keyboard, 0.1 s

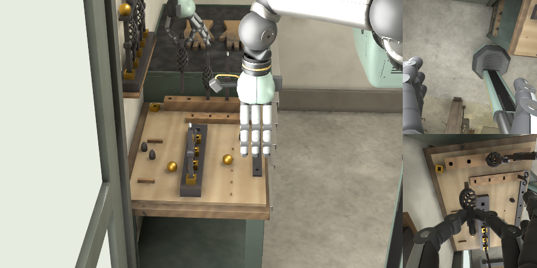R -68 866 1984, 3 100 -3, 99 -3 -10, 5, tips 0 -11 144, 23 81 144, 0 11 146, -23 84 142. L 108 755 1240, 0 100 0, 3 0 100, 126, tips 0 76 145, 23 -74 147, 0 -74 147, -23 -74 147. Base. Camera 2025, 0 52 85, 100 1 0

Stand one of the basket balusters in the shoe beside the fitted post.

R> d3 r4 s23 x5 L> a1 s1
